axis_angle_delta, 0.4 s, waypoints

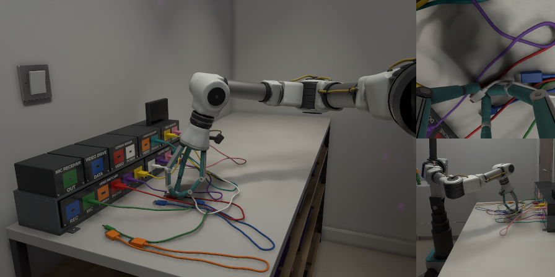R 606 -208 19, 32 10 -94, -48 87 -7, 10, tips 0 -16 199, 7 5 198, -7 5 198. Base. Camera 199 548 393, 37 -89 -25, -93 -38 -1

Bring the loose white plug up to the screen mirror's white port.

position: 0.0 0.2 -0.5; rotation: -0.99 -0.12 -0.02 2.7; gripper: 0.0; thumb: 0.0 0.3 -0.1; index: 0.1 -0.1 0.1; middle: 0.3 -0.2 0.1
base: 0.0 0.0 0.0
